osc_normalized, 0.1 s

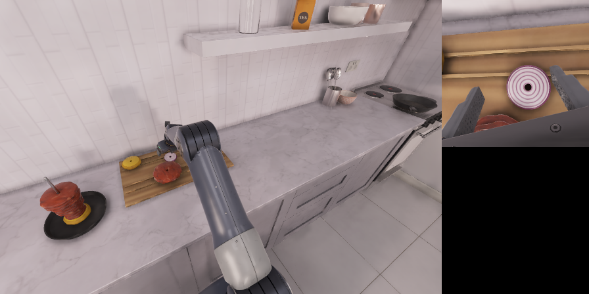R 795 27 83, 57 15 -80, 25 -97 0, 83. Base. Camera 18 114 701, 69 -36 -63, -46 -89 0

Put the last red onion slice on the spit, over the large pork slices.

[0.019, -0.018, -0.023, -0.011, 0.010, 0.000, -0.50, 0.000, 0.000, 0.000]
